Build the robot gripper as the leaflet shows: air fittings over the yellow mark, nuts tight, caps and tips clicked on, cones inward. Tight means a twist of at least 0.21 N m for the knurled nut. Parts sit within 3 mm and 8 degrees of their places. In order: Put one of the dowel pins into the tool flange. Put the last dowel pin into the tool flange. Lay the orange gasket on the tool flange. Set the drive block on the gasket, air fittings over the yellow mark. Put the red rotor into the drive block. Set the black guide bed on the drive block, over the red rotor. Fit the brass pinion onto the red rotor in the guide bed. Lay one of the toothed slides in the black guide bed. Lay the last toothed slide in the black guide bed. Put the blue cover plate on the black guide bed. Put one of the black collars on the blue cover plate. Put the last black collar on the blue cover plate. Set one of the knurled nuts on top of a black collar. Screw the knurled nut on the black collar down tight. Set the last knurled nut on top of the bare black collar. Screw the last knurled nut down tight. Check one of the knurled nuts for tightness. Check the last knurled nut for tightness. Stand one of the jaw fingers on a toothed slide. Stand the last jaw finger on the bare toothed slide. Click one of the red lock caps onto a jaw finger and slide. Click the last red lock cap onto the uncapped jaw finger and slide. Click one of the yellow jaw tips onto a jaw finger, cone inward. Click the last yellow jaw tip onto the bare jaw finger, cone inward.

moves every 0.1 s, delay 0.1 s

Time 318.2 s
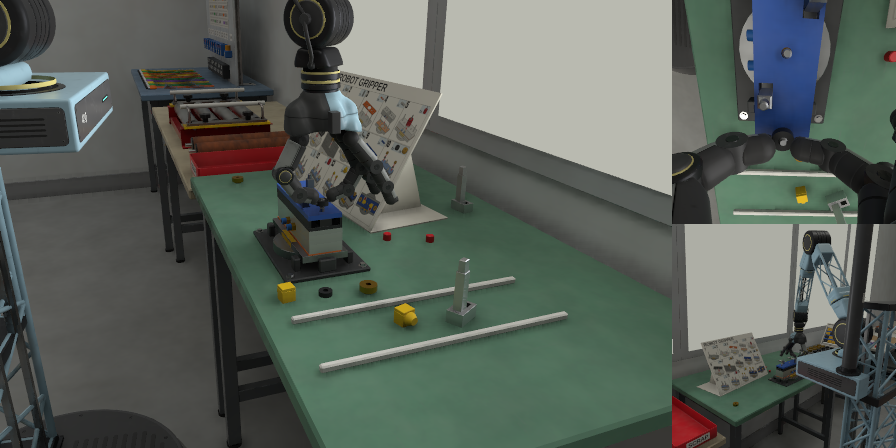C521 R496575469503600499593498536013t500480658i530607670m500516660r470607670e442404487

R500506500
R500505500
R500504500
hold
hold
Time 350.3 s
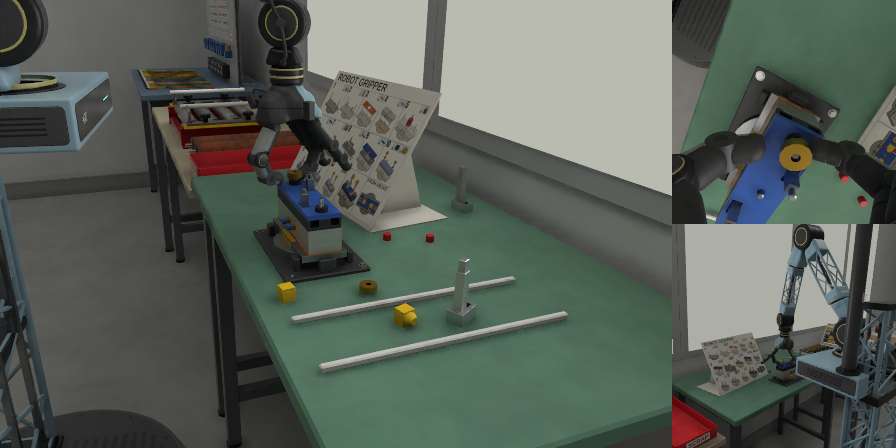C521 R481577502501600499570500572038t500471658i530622659m500532662r470624657e435401503

R520500515m500493498
R509500522m500497499
R492500517m500499500
R482500518m500501500
R481500521t500505499e488497515
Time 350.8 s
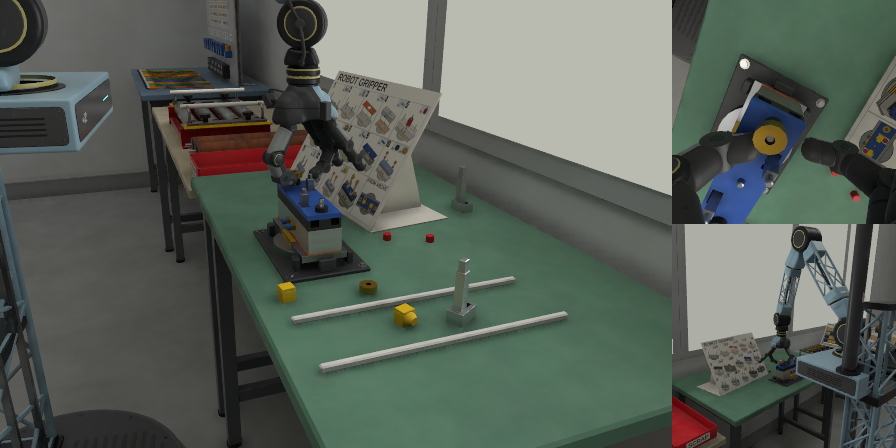C521 R484577507500600500570500571036t500467659i530622659m500526660r470624657e434402507

R486500510
R490500495t500505498
R496500491t500502499
R499500496t500499500
Rt500499500
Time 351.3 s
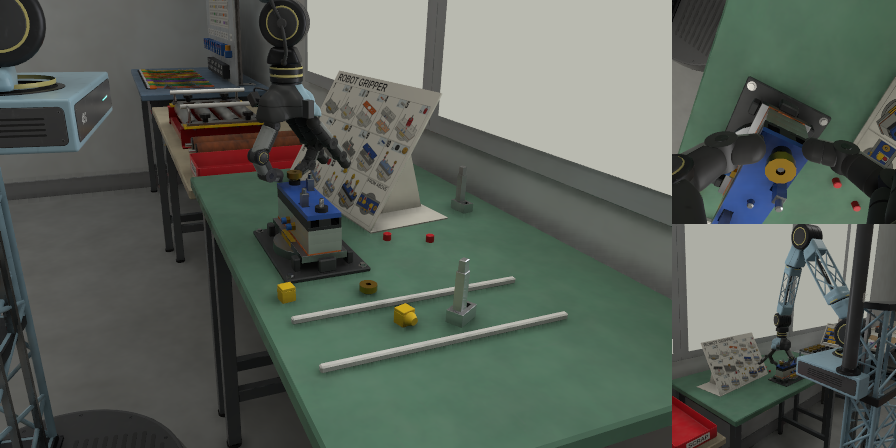C521 R479577509501600500570500571032t500472657i530622659m500527660r470624657e432401509

hold
hold
hold
R493500495
R488500490
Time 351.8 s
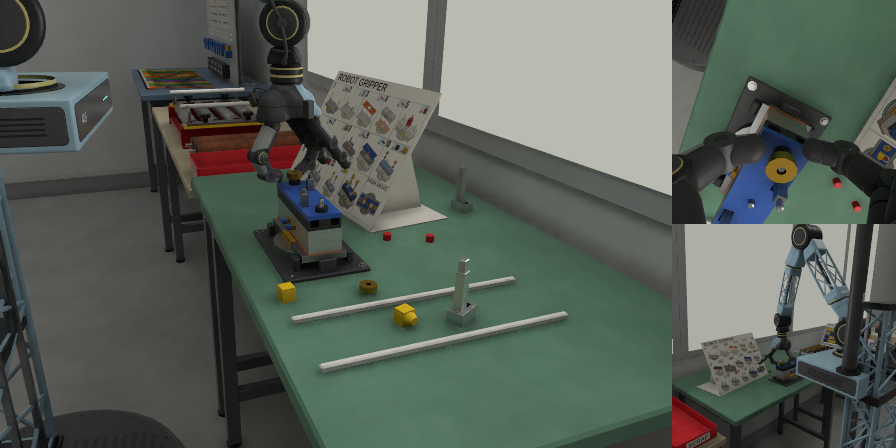C521 R478577509500600499570500571033t500471657i530622659m500527660r470624657e432401508

R498500485
R513500484
R519500481
R518500481m500494499
R518500496m500492498
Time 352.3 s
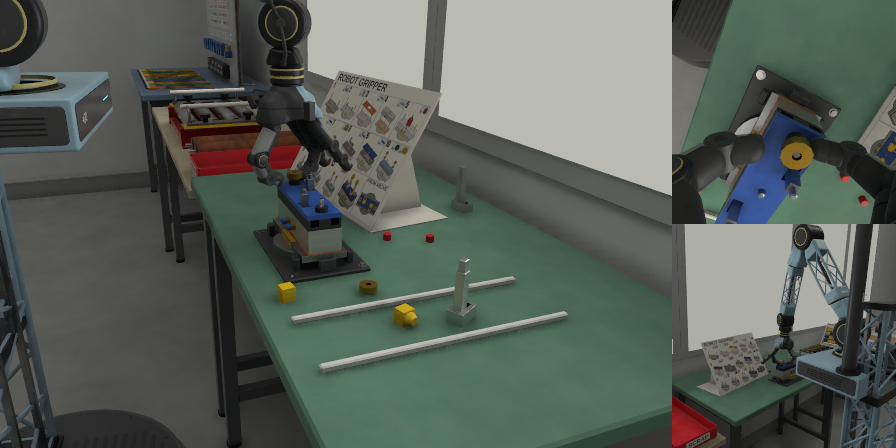C521 R481577502500600499570500571039t500471657i530622659m500533661r470624657e435402503

R520500515m500492498
R508500522500500500500t500500501m500498500
R492500518m500501500
R482500518
R480501520t500504499
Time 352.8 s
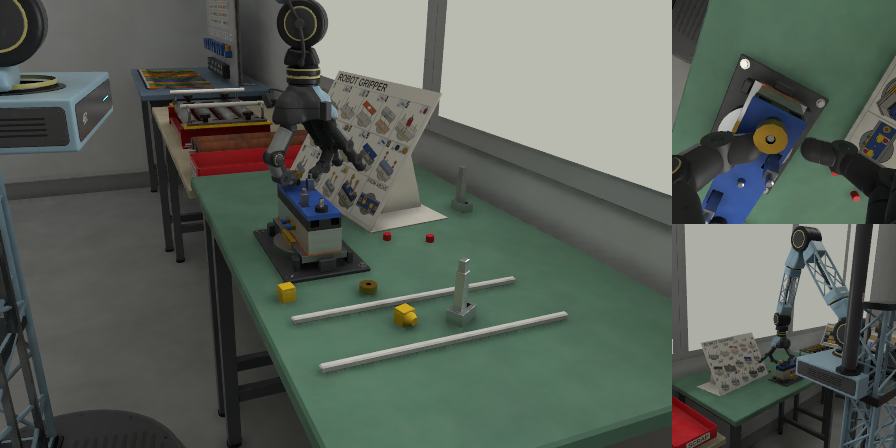C521 R484577507500600500570500571035t500468659i530622659m500526660r470624657e434402507

R479501506
R479500486t500505498
R494499477t500501499
R511500479
R519500481t500499501m500499500
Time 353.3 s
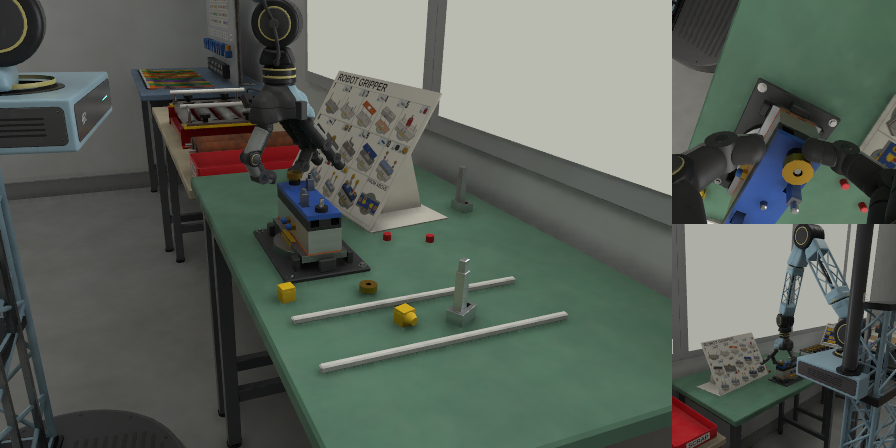C521 R477577505501600500570500572036t500472657i530622659m500531661r470624657e433401504

R518500481m500494499
R519500496m500492498
R520500515m500492498
R508500522m500497500
R492500517m500501500e494499513
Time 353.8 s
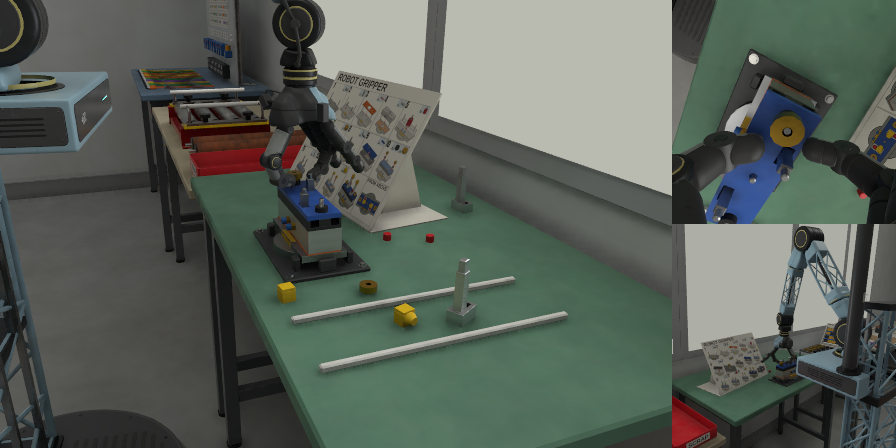C521 R487577505500600500570500571032t500470658i530622659m500525660r470624657e436403505

R482500518t500502499e490497512
R480501520t500504498e489497512
R479501506t500505498e490495502
R479500486t500505498e493494491
R494499477t500501499e501497486
